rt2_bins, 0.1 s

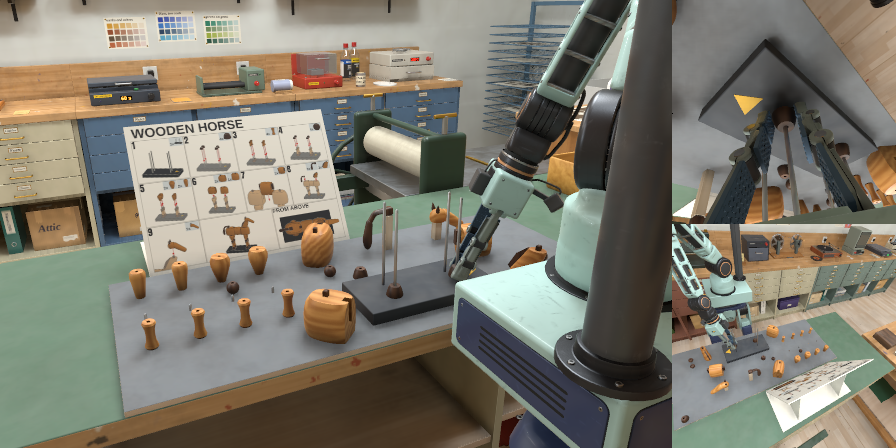R 365 -49 60, 20 33 -92, -86 50 0, 27. Base. Camera -340 495 479, 85 -37 -37, -41 -91 -2

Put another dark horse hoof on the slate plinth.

0 128 128 127 128 128 128 216 128 128 128
